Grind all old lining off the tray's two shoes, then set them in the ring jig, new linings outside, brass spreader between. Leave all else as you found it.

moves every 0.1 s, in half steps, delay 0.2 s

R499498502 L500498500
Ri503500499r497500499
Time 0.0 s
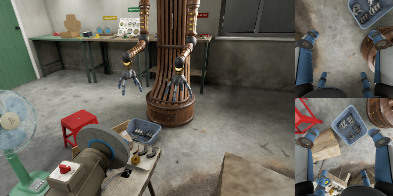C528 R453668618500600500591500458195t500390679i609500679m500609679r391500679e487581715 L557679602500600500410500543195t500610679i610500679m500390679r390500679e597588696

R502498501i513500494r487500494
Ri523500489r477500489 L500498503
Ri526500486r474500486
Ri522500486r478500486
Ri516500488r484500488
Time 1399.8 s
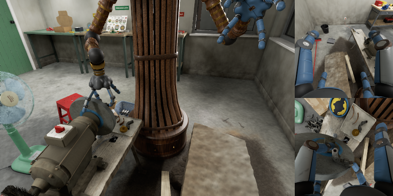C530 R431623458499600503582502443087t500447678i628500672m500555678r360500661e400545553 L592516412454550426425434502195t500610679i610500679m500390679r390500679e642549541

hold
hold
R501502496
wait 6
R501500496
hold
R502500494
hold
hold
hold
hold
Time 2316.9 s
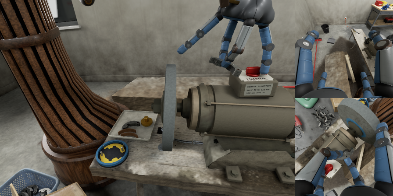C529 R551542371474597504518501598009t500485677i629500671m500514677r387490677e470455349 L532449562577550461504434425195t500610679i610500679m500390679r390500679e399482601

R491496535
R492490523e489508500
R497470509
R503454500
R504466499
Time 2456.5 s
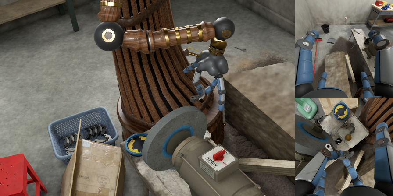C540 R525779585471596497583527550009t500484678i629500671m494513677r385500677e444702581 L646674655523550416448434446195t500610679i610500679m500390679r390500679e585707779

Rt501520487m504484491
hold
hold
hold
hold
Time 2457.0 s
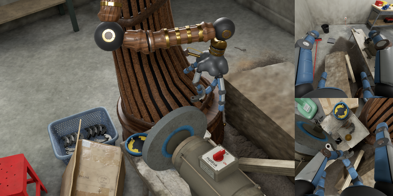C540 R525779585471596497583527550009t500484678i629500671m494513677r385500677e444702581 L646674655523550416448434446195t500610679i610500679m500390679r390500679e585707779

hold
R489514485500500504500
R474528470502498508500
R470534464502498508500
R474530468502498506500
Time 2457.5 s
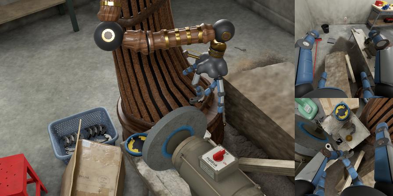C540 R521783581468595497581529551009t500484678i629500671m493513677r385500677e443701580 L646674655523550416448434446195t500610679i610500679m500390679r390500679e585707779

R482522475
R489516483500500502500
R493508490
hold
hold
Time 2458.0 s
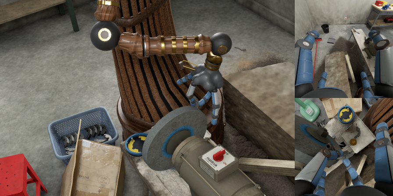C540 R517787576466594498580530551009t500484678i629500671m493513677r385500677e441700579 L646674655523550416448434446195t500610679i610500679m500390679r390500679e585707779

hold
hold
R506500496504500504500
R508500494506500506500
R508500494504500504500
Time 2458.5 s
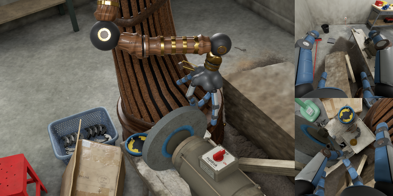C540 R517787575465594499580530552009t500484678i629500671m493513677r385500677e442700579 L646674655523550416448434446195t500610679i610500679m500390679r390500679e585707779

R506502498
R504502498
hold
R504500498
R506502498
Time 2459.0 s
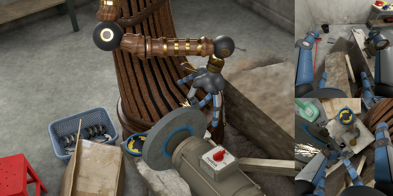C540 R518787575464593501580530552009t500484678i629500671m493513677r385500677e444700579 L646674655523550416448434446195t500610679i610500679m500390679r390500679e585707779

R506502496
R506502496
R506502496
hold
hold
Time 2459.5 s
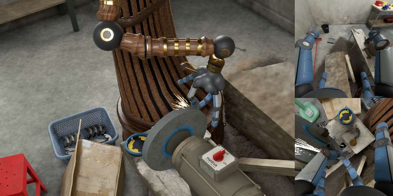C540 R518787574463593501580531552009t500484678i629500671m493513677r385500677e444700579 L646674655523550416448434446195t500610679i610500679m500390679r390500679e585707779

hold
hold
hold
Rm506484491
hold
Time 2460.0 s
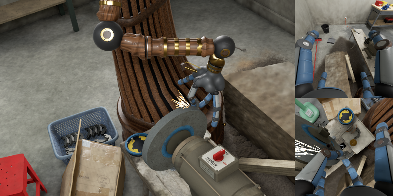C540 R518787574463593501580531551009t500484678i629500671m493513677r385500677e444700579 L646674655523550416448434446195t500610679i610500679m500390679r390500679e585707779

R504502498500496494500
R502500498497494488500
R502500498497494488500
R504502496
hold
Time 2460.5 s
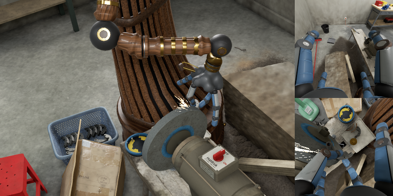C540 R517787574469595499581527553010t500484679i629500671m492514677r385500677e440699579 L645674655523550416448434446195t500610679i610500679m500390679r390500679e585707779

Rt500520487m507483490
hold
hold
hold
hold
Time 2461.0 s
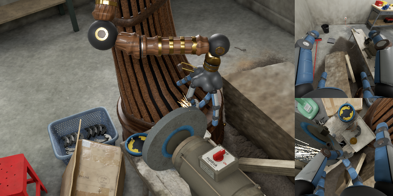C540 R517787574469595500581526553010t500484679i629500671m492514677r385500677e439699579 L646674655523550416448434446195t500610679i610500679m500390679r390500679e585707779

hold
hold
R502502502496498496500
R498502508492498495500m508483490
R495502512
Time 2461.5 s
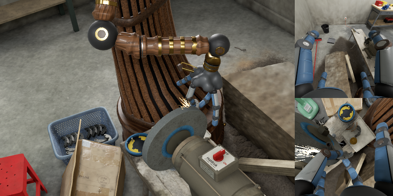C540 R517787574470595498581526553010t500484679i629500671m493514677r385500677e439699579 L646674655523550416448434446195t500610679i610500679m500390679r390500679e585707779

R495500514
R505494516
R513488519
R513490513e500496494
hold
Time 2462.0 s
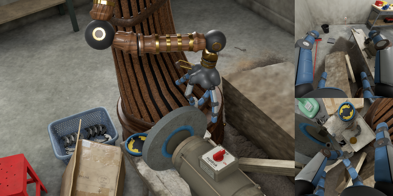C540 R517785578472596496581526553010t500484679i629500671m493514677r385500677e437699581 L646674655523550416448434446195t500610679i610500679m500390679r390500679e585707779

hold
hold
hold
hold
R502502502
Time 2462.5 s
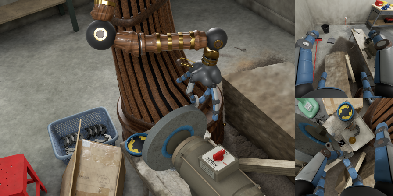C540 R518785579472596496581526553010t500484679i629500671m493514677r385500677e438699580 L646674655523550416448434446195t500610679i610500679m500390679r390500679e585707779

hold
hold
hold
hold
hold
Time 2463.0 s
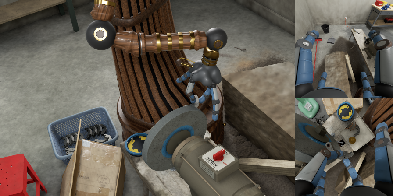C540 R518785579472596496581526553010t500484679i629500671m493514677r385500677e438699580 L646674655523550416448434446195t500610679i610500679m500390679r390500679e585707779

hold
R505466516
R506432530500494498500
R496426534505472490500
R480440531509450481500
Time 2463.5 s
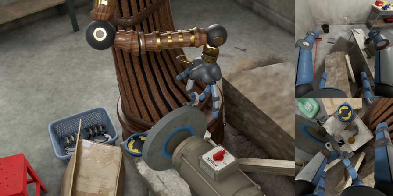C540 R518775583474596495579524556010t500484679i629500671m493514677r385500677e436698579 L646674655523550416448434446195t500610679i610500679m500390679r390500679e585707779

R470450526509436477500
R465458524509430475500
R465462524505428478500e388426503
R467464522501432478500e381454549
R479476515499458486500e413476549
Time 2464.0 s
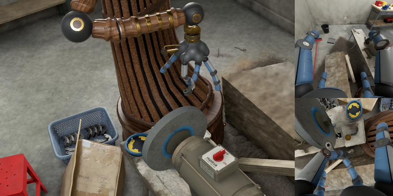C540 R511764589497600492540509591010t500484679i629500671m493514677r385500677e415680573 L646674655523550416448434446195t500610679i610500679m500390679r390500679e585707779

R492492506500486494500e459486525
R504502500500498500500e482490507
Rt500519488m507482489
hold
hold
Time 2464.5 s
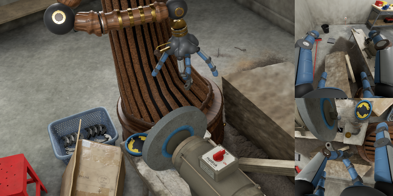C540 R509761591506600492522507597010t500484679i629500671m493514677r385500677e406678579 L646674655523550416448434446195t500610679i610500679m500390679r390500679e585707779

R502500502
hold
hold
R502500500
hold
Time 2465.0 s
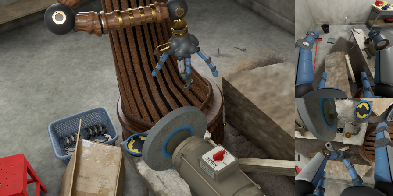C540 R509761591505600492522507597010t500484679i629500671m494514677r385500677e406678579 L646674655523550416448434446195t500610679i610500679m500390679r390500679e585707779

hold
hold
hold
hold
hold
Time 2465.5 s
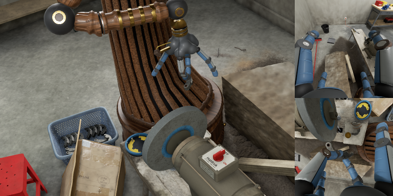C540 R509761591505600492522507597010t500484679i629500671m494514677r385500677e406678579 L646674655523550416448434446195t500610679i610500679m500390679r390500679e585707779

hold
hold
hold
hold
hold
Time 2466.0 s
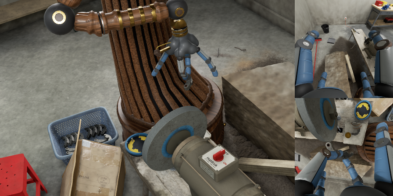C540 R509761591505600492522507597010t500484679i629500671m494514677r385500677e406678579 L646674655523550416448434446195t500610679i610500679m500390679r390500679e585707779

hold
hold
hold
hold
hold
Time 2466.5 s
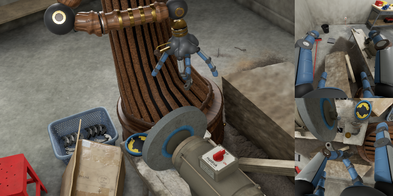C540 R509761591505600492522507597010t500484679i629500671m494514677r385500677e406678579 L646674655523550416448434446195t500610679i610500679m500390679r390500679e585707779

hold
hold
hold
hold
hold
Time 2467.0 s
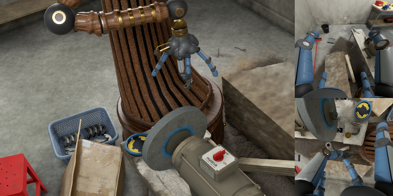C540 R509761591505600492522507597010t500484679i629500671m494514677r385500677e406678579 L646674655523550416448434446195t500610679i610500679m500390679r390500679e585707779

hold
hold
hold
hold
hold
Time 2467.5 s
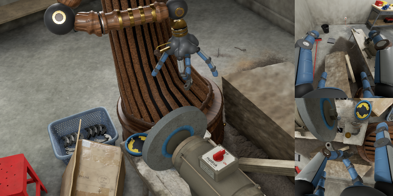C540 R509761591505600492522507597010t500484679i629500671m494514677r385500677e406678579 L646674655523550416448434446195t500610679i610500679m500390679r390500679e585707779

hold
hold
hold
hold
hold
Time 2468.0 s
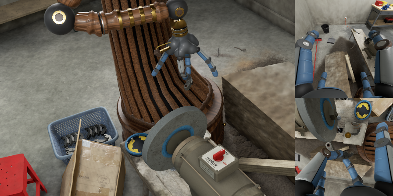C540 R509761591505600492522507597010t500484679i629500671m494514677r385500677e406678579 L646674655523550416448434446195t500610679i610500679m500390679r390500679e585707779

hold
hold
hold
hold
hold
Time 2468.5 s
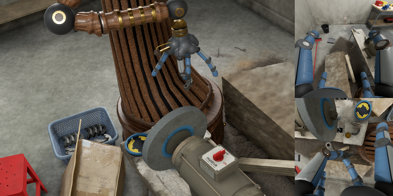C540 R509761591505600492522507597010t500484679i629500671m494514677r385500677e406678579 L646674655523550416448434446195t500610679i610500679m500390679r390500679e585707779

hold
hold
Rm507481488
hold
hold
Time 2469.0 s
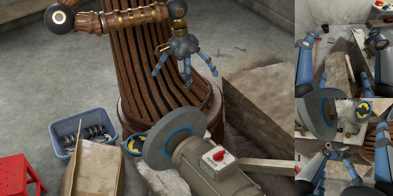C540 R509761591505600492522507597010t500484679i629500671m494514677r385500677e406678579 L646674655523550416448434446195t500610679i610500679m500390679r390500679e585707779

hold
hold
hold
hold
hold
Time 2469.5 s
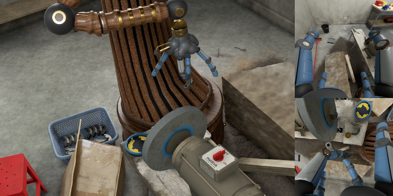C540 R509761591505600492522507597010t500484679i629500671m494514677r385500677e406678579 L646674655523550416448434446195t500610679i610500679m500390679r390500679e585707779

hold
hold
hold
hold
hold
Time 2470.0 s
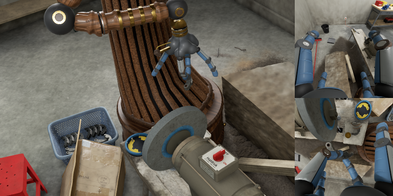C540 R509761591505600492522507597010t500484679i629500671m494514677r385500677e406678579 L646674655523550416448434446195t500610679i610500679m500390679r390500679e585707779

hold
hold
hold
hold
hold
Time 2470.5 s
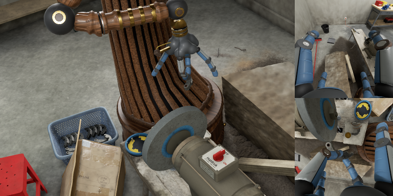C540 R509761591505600492522507597010t500484679i629500671m494514677r385500677e406678579 L646674655523550416448434446195t500610679i610500679m500390679r390500679e585707779

hold
hold
hold
hold
hold
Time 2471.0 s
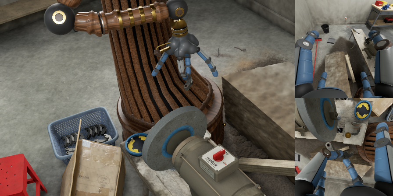C540 R509761591505600492522507597010t500484679i629500671m494514677r385500677e406678579 L646674655523550416448434446195t500610679i610500679m500390679r390500679e585707779

R514496471506528508500
R524490442513556515500
R528488432513566519500
R528490428511566521500
R525492420509564521500e563530484
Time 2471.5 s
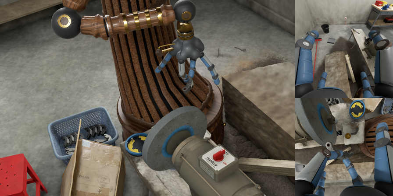C540 R512759581495600499552503585010t500484679i629500671m494514677r385500677e414688582 L646674655523550416448434446195t500610679i610500679m500390679r390500679e585707779

R522492408507556522500e558510468
R514498397507536514500e538496470
R505506393506518504500
R499510390506506500500
R497510388506502498500
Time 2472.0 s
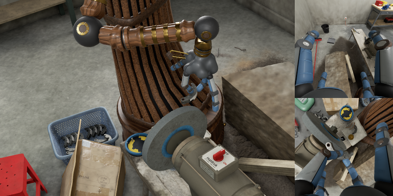C540 R515758556483598514582506557010t500484679i629500671m494514677r385500677e429691575 L646674655523550416448434446195t500610679i610500679m500390679r390500679e585707779

R499508388506502498500
R497510392506502498500
R499520412504502498500
R500528438502500498500
R504532470
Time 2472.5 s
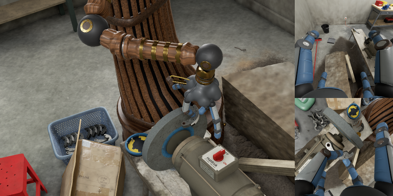C540 R514761528485596522584500555010t500484679i629500671m494514677r385500677e436684564 L646674655523550416448434446195t500610679i610500679m500390679r390500679e585707779

R509530487
R518520493
R523508487
R525500480
R523500477
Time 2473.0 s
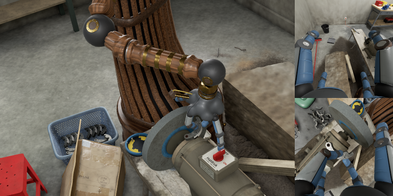C540 R517767523485596523583500555010t500484679i629500671m494514677r389499679e442684562 L646674655523550416448434446195t500610679i610500679m500390679r390500679e584707779

R516502471
R510502467
R504498472
R501490480
R495474488
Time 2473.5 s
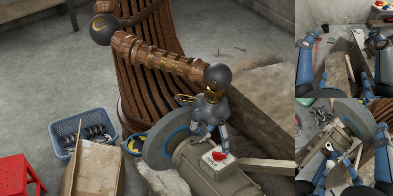C540 R520767516485596522583500556010t500484679i629500671m494514677r390502679e447681558 L646674655523550416448434446195t500610679i610500679m500390679r390500679e585707779

R489462491498502500500
R469474484
R451494479
R463502484
hold
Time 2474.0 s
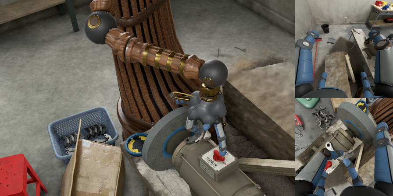C540 R513761512486597522584500555010t500484679i629500671m494514677r385500677e441678557 L646674655523550416448434446195t500610679i610500679m500390679r390500679e584707779

hold
hold
hold
hold
hold
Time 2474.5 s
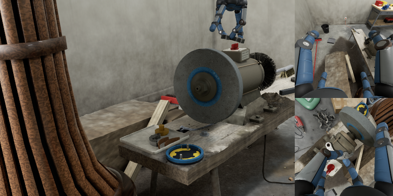C515 R582530583483597481426500567010t500484679i629500671m494514677r385500677e554446502 L409443677575550543565434463195t500610679i610500679m500390679r390500679e303476587

hold
hold
hold
hold
hold
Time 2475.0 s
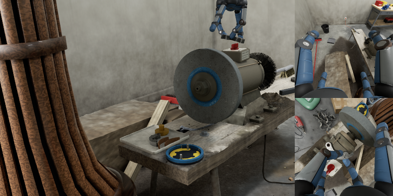C515 R582530583483597481426500567010t500484679i629500671m494514677r385500677e554446502 L409443677575550543565434463195t500610679i610500679m500390679r390500679e303476587

hold
R500518502
R499534504
R496532509
R495520515
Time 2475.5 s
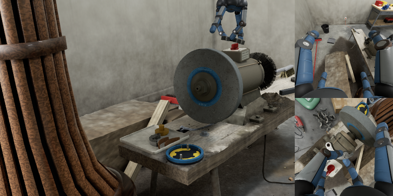C515 R582533583482597481426500567010t500484679i629500671m494514677r385500677e554447503 L409443677575550543565434463195t500610679i610500679m500390679r390500679e303476587

R490508522
R487502526500500500500
R481500525
R475502524e493512507
R470502521
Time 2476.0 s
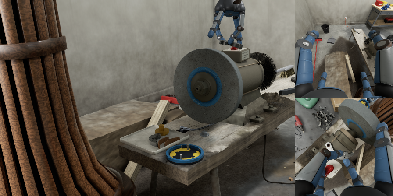C515 R580535587482597481427501569010t500484679i629500671m494514677r388492678e553448507 L409443677575550543565434462195t500610679i610500679m500390679r390500679e303476587

R464500516
R468496510
R479490504
R491470502
R502454502
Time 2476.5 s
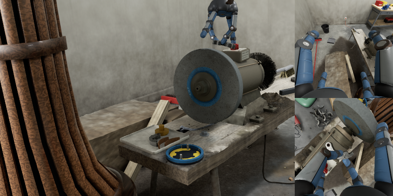C515 R573535590483597481427500568010t500484679i629500671m494514677r384499676e552451507 L408443677575550543565434463195t500610679i610500679m500390679r390500679e303476587

R504466503
hold
hold
R500502502
hold
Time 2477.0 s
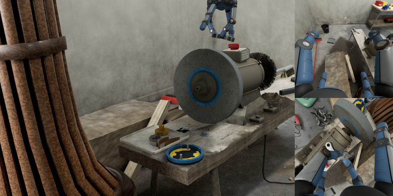C515 R574528590482597481426500567010t500484679i629500671m494514677r385500677e553448506 L409443677575550543565434463195t500610679i610500679m500390679r390500679e303476587

hold
R444498483499498496500
R389494464500496492500
R364494456500496490500
R366492454500498490500e450542429
